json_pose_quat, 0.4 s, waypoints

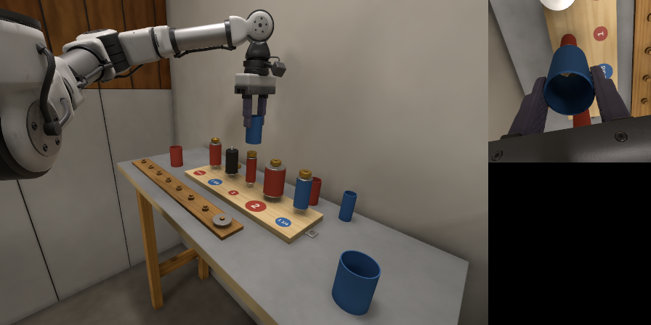R 711 -120 217, 0 -1 -100, -94 35 0, 43. Base. Camera 137 -335 327, 86 36 -35, 40 -92 4
{"arm": {"position": [0.711, -0.120, 0.217], "rotation": [0.004, 0.571, -0.821, 0.003], "gripper": 0.043}, "base": [0.000, 0.000, 0.000]}

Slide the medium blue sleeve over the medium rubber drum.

{"arm": {"position": [0.747, -0.041, 0.205], "rotation": [0.002, 0.571, -0.821, 0.002], "gripper": 0.038}}
